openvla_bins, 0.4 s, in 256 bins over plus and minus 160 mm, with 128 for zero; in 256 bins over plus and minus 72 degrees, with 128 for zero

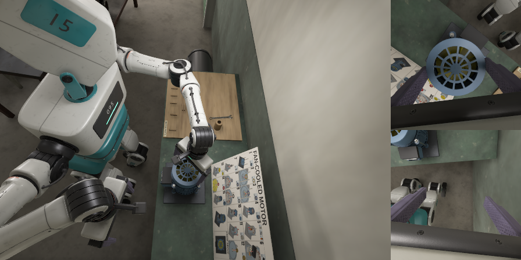R -219 246 598, -9 46 88, -22 85 -47, 128. L -31 162 820, -20 54 82, -70 -66 27, 122. Base. Camera 1019, 9 -46 -88

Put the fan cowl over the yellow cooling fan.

128 128 128 128 128 128 255 126 134 140 128 128 128 227 128 128 128
